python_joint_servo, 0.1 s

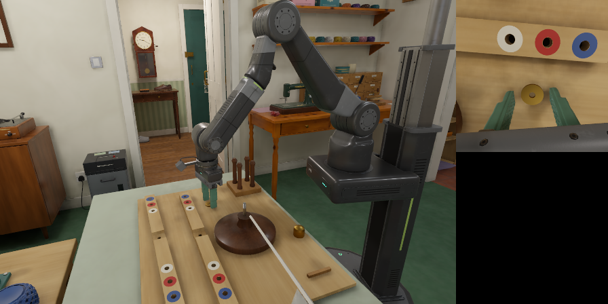R joints -16 55 84 0 41 -9, 578 83 28, 0 0 -100, 42 -91 0, 48. Torso joints 451. Base. Camera 569 852 470, -7 -94 -33, -100 8 -3
arm.servo_j([-0.283, 0.961, 1.473, 0.003, 0.709, -0.150])
arm.gripper.move(0.048)
torso.move(0.451)
base.move(0.000, 0.000, 0.000)

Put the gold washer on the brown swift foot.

arm.servo_j([-0.281, 0.967, 1.471, 0.009, 0.705, -0.155])
